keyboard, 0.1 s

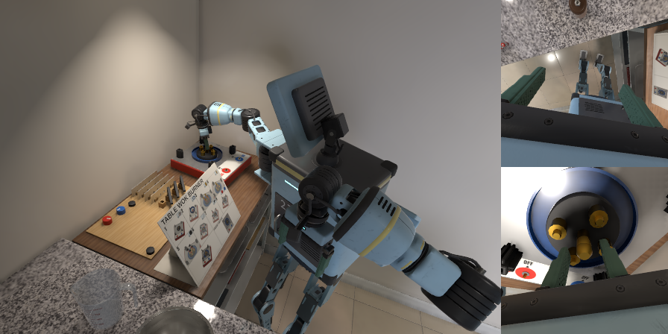R -174 807 1451, 20 98 4, -22 0 97, 45. L 177 538 463, 0 100 0, -65 0 76, 110. Base. Camera 1825, 5 54 84, 99 -10 0

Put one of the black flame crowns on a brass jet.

R> r15 s10
